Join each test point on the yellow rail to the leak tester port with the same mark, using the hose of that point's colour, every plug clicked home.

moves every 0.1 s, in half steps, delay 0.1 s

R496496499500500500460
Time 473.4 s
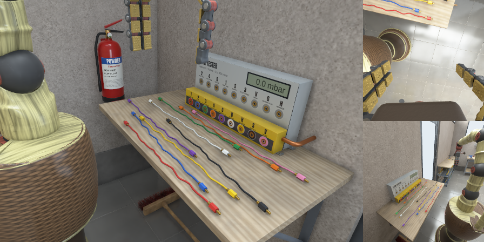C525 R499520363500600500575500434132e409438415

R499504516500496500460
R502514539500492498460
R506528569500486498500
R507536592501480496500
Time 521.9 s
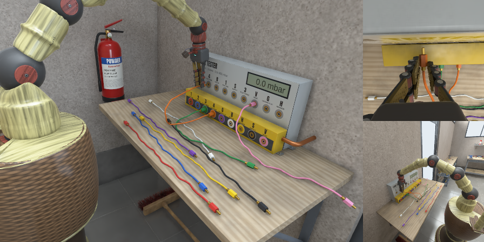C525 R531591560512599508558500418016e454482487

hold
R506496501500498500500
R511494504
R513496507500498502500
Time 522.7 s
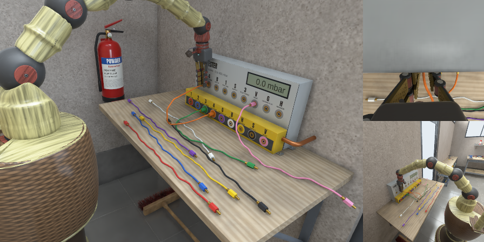C525 R535591562510599507559500419016e456486489

hold
R505496503
hold
hold
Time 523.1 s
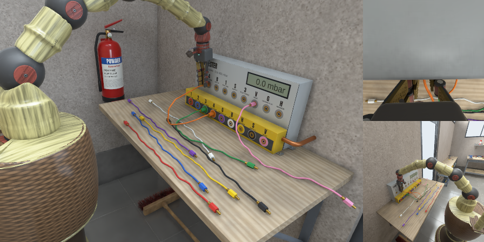C525 R535591563511599508559500419016e457487489

hold
R511494506
R520492512503498497500
R527492518506498493500
R532490521
R538486525508498490500
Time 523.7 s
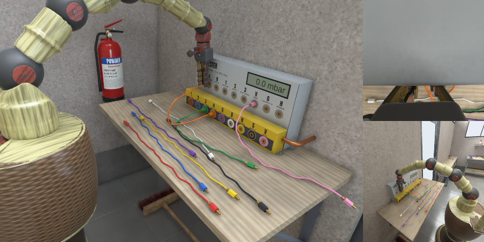C525 R536591563511599507559499419016e458489490

R537484526508498490500
R537484526
R536484524
R525488518508500490500
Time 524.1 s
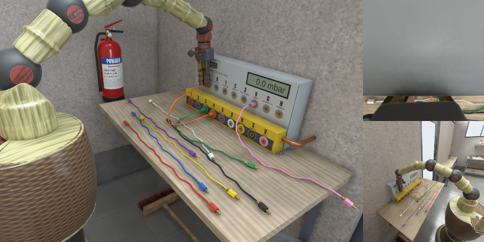C525 R537591564510599507560499420016e460492491

R512492509508502493500
R502494502505502497500
R495498497502502498500
R493498494
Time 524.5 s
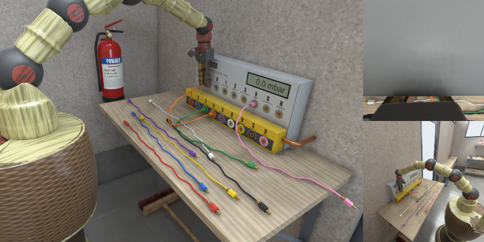C525 R537591564511599507560499420016e459490490

hold
hold
R495498495500502500511
hold
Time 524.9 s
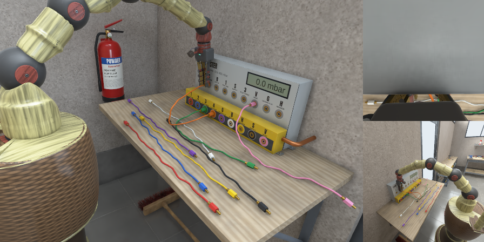C525 R537591564511599508559500419016e458487489

hold
hold
hold
hold
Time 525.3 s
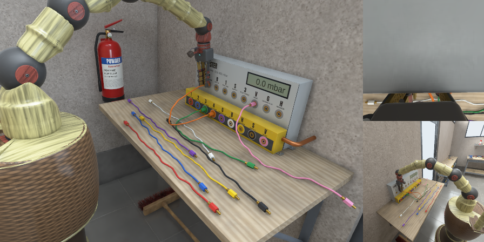C525 R537591564511599507559499419022e457487489

R498492498
R495470495
R490444488502502500503
R488428463502514500500
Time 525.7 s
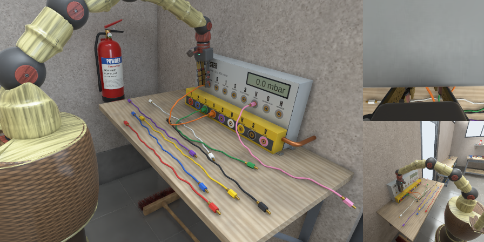C525 R536590563511599507559499419027e457486489

R492436433500526500500
R510462408500532500500
R525488393500532500500
R533504384498532502500
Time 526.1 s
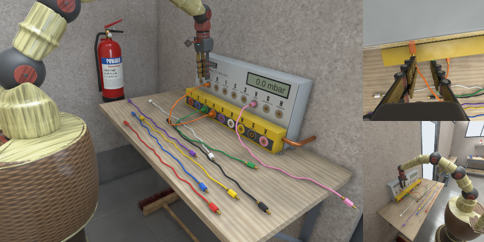C525 R535578552513599507546500411030e452475480

R535502387498532502500
R533500386498534500500
R531500386500534500500
R529498386500532500500
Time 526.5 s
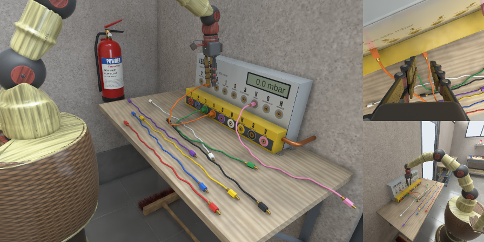C525 R543579529513599503524500403030e454470470

R531500386498532500500
R530502388498532500500
R532502390498532500500
R532500388498532500500
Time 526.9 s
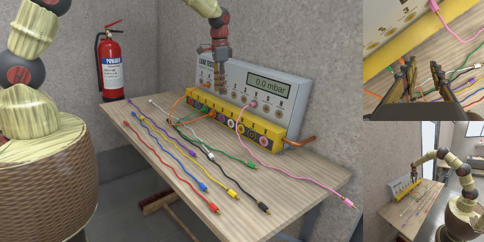C525 R550580505514599500501500400030e456467460

R530500388498532500500
R528498387498532498500
R528498389498532498500
R530500390500532500500
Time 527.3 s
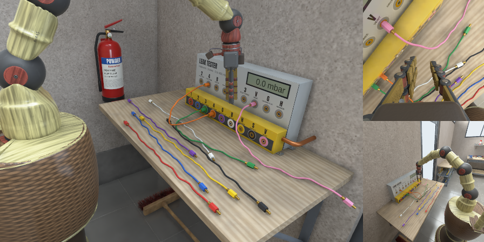C525 R557581482513599497478500402030e459466451

R530502390500532500500
R530506388498534500500
R530510390498534500500
R529526396498534500500
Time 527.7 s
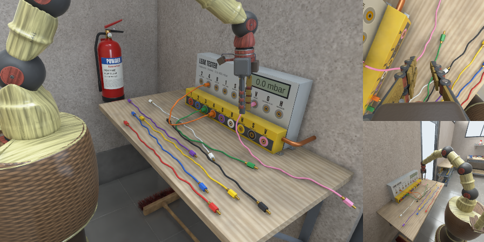C525 R564582459512599494456500410030e463468442

R527542405498534500500
R518552428498530498500
R510548453498522498500
R502528480498512498500
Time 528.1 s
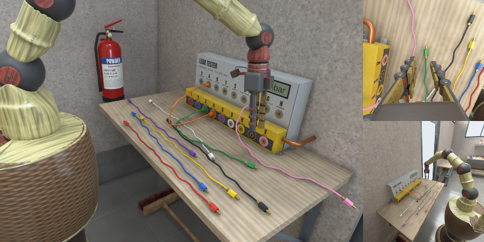C525 R570590440510599492436500423030e470473435

hold
hold
hold
hold
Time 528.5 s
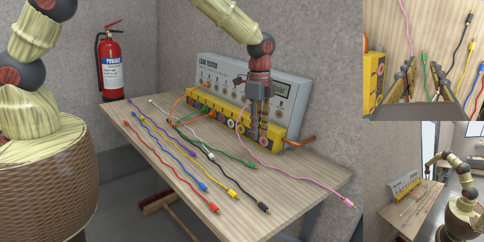C525 R571594437511599490432500427030e471475434

hold
R496496499
hold
R494494499
R496494499
